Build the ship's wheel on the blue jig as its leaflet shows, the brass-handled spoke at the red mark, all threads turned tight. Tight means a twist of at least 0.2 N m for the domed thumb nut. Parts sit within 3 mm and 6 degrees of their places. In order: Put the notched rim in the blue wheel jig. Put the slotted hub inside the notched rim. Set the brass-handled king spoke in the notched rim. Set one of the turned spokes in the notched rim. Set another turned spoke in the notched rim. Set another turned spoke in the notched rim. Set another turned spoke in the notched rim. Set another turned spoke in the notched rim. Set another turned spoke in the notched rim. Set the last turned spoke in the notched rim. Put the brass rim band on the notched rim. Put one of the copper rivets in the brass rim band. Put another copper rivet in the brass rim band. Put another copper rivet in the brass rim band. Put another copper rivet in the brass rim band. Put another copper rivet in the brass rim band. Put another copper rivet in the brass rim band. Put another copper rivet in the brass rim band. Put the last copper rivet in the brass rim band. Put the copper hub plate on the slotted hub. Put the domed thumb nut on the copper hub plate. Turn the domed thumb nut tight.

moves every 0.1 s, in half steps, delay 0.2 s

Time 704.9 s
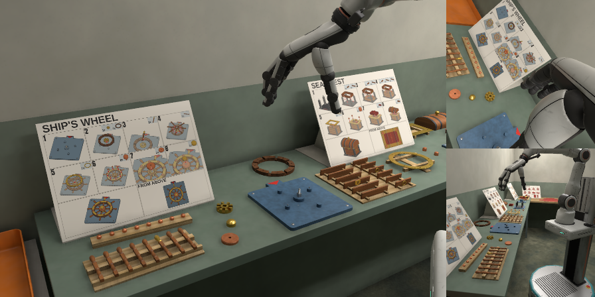C523 R546569488501600500410501543136t521485675i530648677m506649678r482650673l460647646e659509415

hold
Ri499500500m500497500
Ri497500500m500473498r500485502l500497502
Ri494500500m501438479r501441491l502469509
Ri493500499m502424446r502417458l509424494
Rm503446440r503431425l510415454
Rm502478458r502470436l506447436
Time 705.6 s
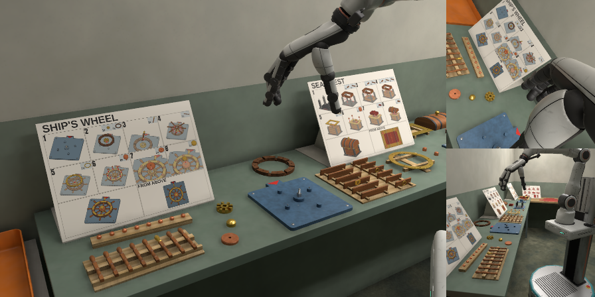C523 R546569488501600500410501543126t521485675i527648677m506615673r482624674l461637651e659509415

Rm501496484l501486452
R500500500m500499491r501500492l500501482
Ri500501500m500500494r501500497l501502492
R500512520500508500500t500506501i500496500
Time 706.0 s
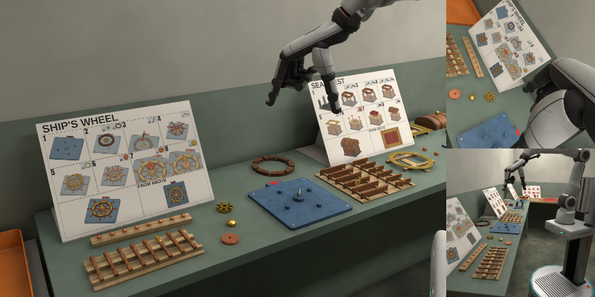C523 R546569488501600500410501543097t521484675i522643678m509562612r485557597l469553593e659509415

R501534550500524500500t500511501i500490500
R500556577500538500500t500513501i500488500
R498572597500548500500t500513500i500489500
R499580608501552502500t500512500i500488500
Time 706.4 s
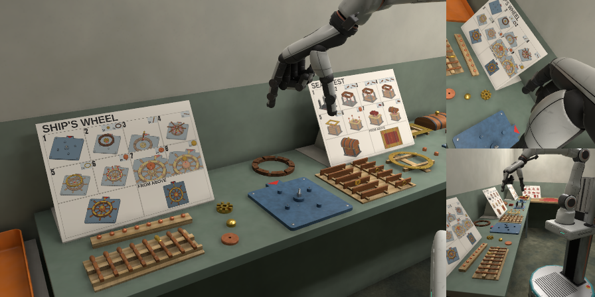C523 R546572493501600500414501550088t522491676i522637678m509562606r486557594l470555585e657508416

R499582613503554501500t499512500i499488500
R499582613504554500500t500513500i500491500
R498582611504552500500t500505500i500496500
R499582608504552500500t500504500i500498500
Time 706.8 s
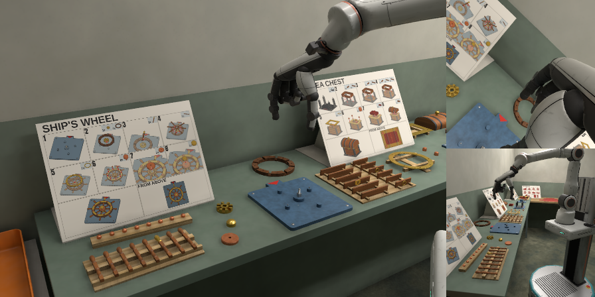C523 R545589516500600498438502579064t521507677i522621678m509562606r486557594l470555585e645507425

R501584607504552500500t499500500
R500584606504552500500t500507500i500492500m500500497r500501498l500500498
R500588606504552500500t500502500i500499500m500500499r499500500l500500499
R497586600504550498500t501507500i501495500m500500499r500500499l500500499
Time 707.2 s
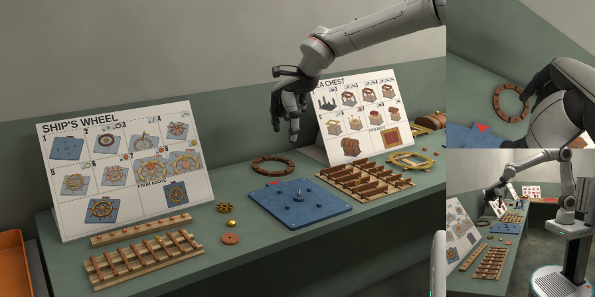C523 R545608540500600498473502596054t521514677i521617678m509562606r486557594l470555585e629509442

R500588597505548498500t500499500i500504500m500500501r500500501l500500501
R501580579506538499500m500500501
R501562550504524500500
R502536523504512500500
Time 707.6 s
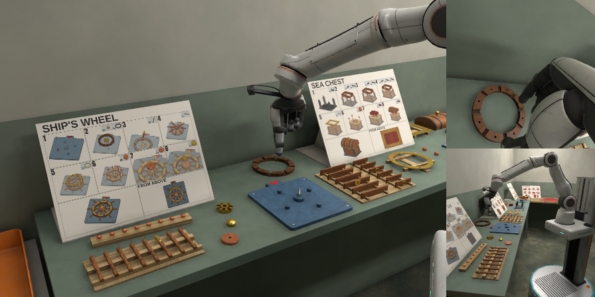C523 R544625559500600497507503600047t522519677i522612678m509562604r486557593l470555584e611521461

hold
hold
R500498500
hold
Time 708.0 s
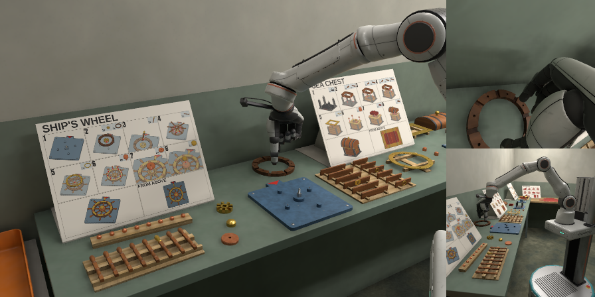C523 R544637569500600499523501597051t521517677i522616678m509562605r486557594l469555585e606527467

R502498499500502500500t503503500i502500500
Rt509511500i506490499
hold
Ri505492500
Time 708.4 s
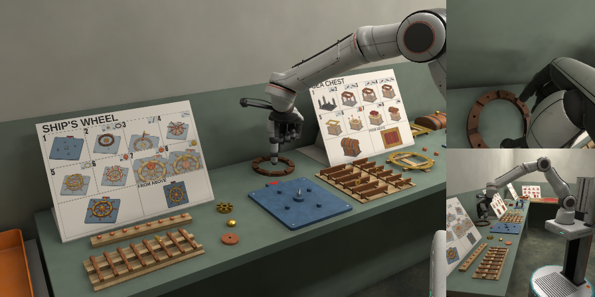C523 R544637569500600500523500597051t521517677i522616678m509562605r486557594l469555585e605527468

hold
hold
hold
hold
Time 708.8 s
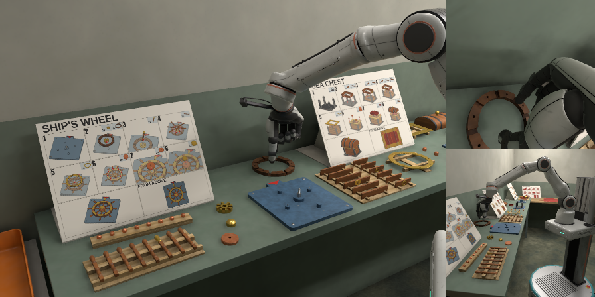C523 R544637569500600500523500597036t530527677i529606678m509562605r486557594l469555585e605527468

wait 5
R503496497
hold
hold
hold
hold
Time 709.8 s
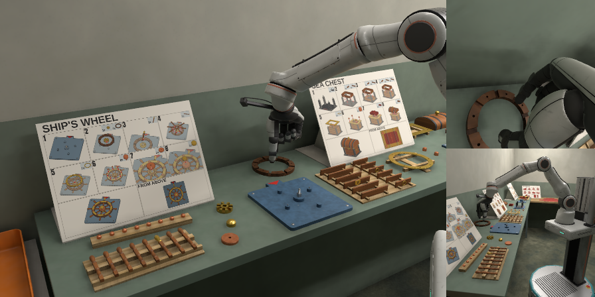C523 R544636569500600500523500597035t530528677i529606678m509562605r486557594l469555585e606527467

R502504499
R502508499
R504510498500498500500
R504508498
R504508498
R504508498
